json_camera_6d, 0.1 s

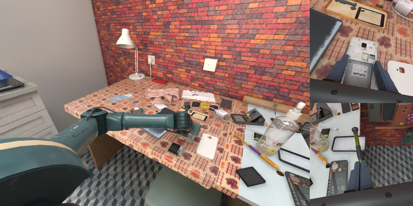R 568 200 287, 26 28 92, 93 19 -32, 1. L 173 128 633, 38 29 88, 85 26 -45, 53. Base. Head 35 30. Camera 455, 0 -86 -51
{"right": {"position": [0.568, 0.200, 0.287], "rotation": [0.267, -0.941, 0.207, 0.928, 0.193, -0.319], "gripper": 0.001}, "left": {"position": [0.173, 0.128, 0.633], "rotation": [0.364, -0.919, 0.152, 0.852, 0.262, -0.453], "gripper": 0.053}, "base": [0.000, 0.000, 0.000], "head": [0.611, 0.532]}

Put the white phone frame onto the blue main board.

{"right": {"position": [0.569, 0.200, 0.287], "rotation": [0.266, -0.941, 0.207, 0.929, 0.193, -0.317], "gripper": 0.000}, "left": {"position": [0.173, 0.134, 0.637], "rotation": [0.365, -0.918, 0.158, 0.853, 0.262, -0.451], "gripper": 0.053}, "base": [0.000, 0.000, 0.000], "head": [0.610, 0.532]}
